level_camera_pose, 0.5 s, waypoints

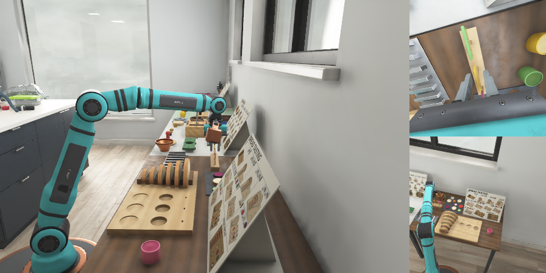R 55 436 1310, 0 100 0, 100 0 -1, 26. Base. Camera 520, 0 27 96, 100 -1 0
R514609577500600500600500499026 B500500500

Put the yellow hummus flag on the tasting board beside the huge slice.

R514609577500600500600500499000
